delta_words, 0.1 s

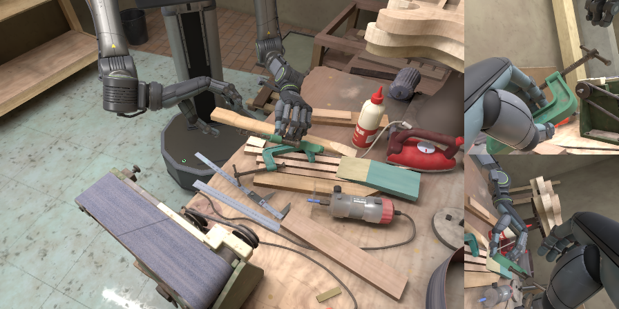R -55 512 576, 68 69 -24, 64 -39 66, 62, tips 18 16 148, 25 96 149, 5 95 149, -15 96 145, -33 98 130. L 94 636 625, -31 54 -78, -27 74 62, 19, tips 18 -39 148, 25 -77 149, 5 -76 149, -15 -75 145, -33 -73 129. Camera 1495, -5 75 66, 100 7 0

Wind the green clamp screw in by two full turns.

R right 7 down 18 near 7 tipaway 2 tipright 5 close 9t500504500i500495500m500495500r500495500l500496500 L up 2 tipnear 1 close 15t499471489i499517494m500508497r501504499l500500500
